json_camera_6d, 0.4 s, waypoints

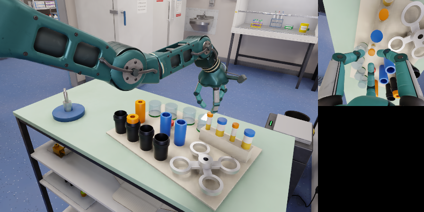R 189 -2 778, 8 83 55, -84 36 -42, 36, tips 0 -27 152, 22 13 152, -23 13 152. Base. Camera 528, 3 -88 -48
{"arm": {"position": [0.189, -0.002, 0.778], "rotation": [0.541, 0.422, -0.728, -0.837, 0.356, -0.416], "gripper": 0.036, "thumb": [0.000, -0.027, 0.152], "index": [0.022, 0.013, 0.152], "middle": [-0.023, 0.013, 0.152]}, "base": [0.000, 0.000, 0.000]}

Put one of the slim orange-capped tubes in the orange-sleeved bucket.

{"arm": {"position": [0.189, 0.029, 0.797], "rotation": [0.545, 0.417, -0.727, -0.834, 0.360, -0.419], "gripper": 0.036, "thumb": [0.000, -0.025, 0.152], "index": [0.021, 0.013, 0.152], "middle": [-0.022, 0.013, 0.152]}, "base": [0.000, 0.000, 0.000]}
